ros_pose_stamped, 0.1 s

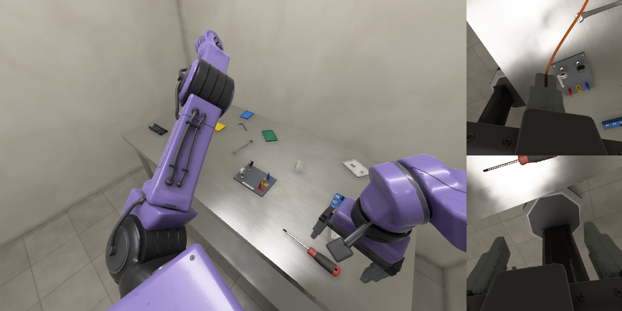R 358 23 268, 0 0 -100, 0 -100 0, 94. L 470 620 327, -1 -3 -100, 91 -42 0, 2. Base. Camera 104 65 653, 48 57 -67, 77 -64 0
right_pose: {position: {x: 0.3578, y: 0.0234, z: 0.2676}, orientation: {x: -1.000, y: 0.000, z: 0.000, w: 0.000}}
right_gripper: {position: 0.0940}
left_pose: {position: {x: 0.4698, y: 0.6202, z: 0.3271}, orientation: {x: 0.843, y: 0.537, z: -0.013, w: 0.010}}
left_gripper: {position: 0.0017}
base: {forward: 0.0000, left: 0.0000, turn_left: 0.000}

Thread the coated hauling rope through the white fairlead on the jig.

right_pose: {position: {x: 0.3579, y: 0.0234, z: 0.2675}, orientation: {x: -1.000, y: 0.000, z: 0.000, w: 0.000}}
left_gripper: {position: 0.0000}
